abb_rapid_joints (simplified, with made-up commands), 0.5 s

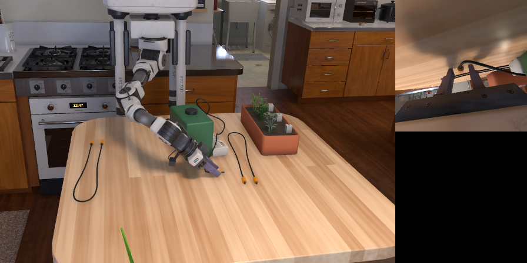R joints 27 75 -76 54 -66 71 -69, 918 157 15, 4 74 -67, -100 6 0, 34. Torso joints 678. Base. Camera 2189 -178 737, -90 19 -40, 19 98 4
MoveAbsJ [26.9,75.1,-76.1,53.6,-66.1,71.0,-69.0], v10, fine, tool0;
g_MoveTo 34.4;
Set_torso [678.0];
Set_base [0.0,0.0,0.0];

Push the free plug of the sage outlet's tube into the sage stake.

MoveAbsJ [26.5,75.0,-76.4,53.0,-66.3,71.1,-69.1], v10, fine, tool0;
g_MoveTo 0.4;
Set_base [-0.1,0.0,0.0];
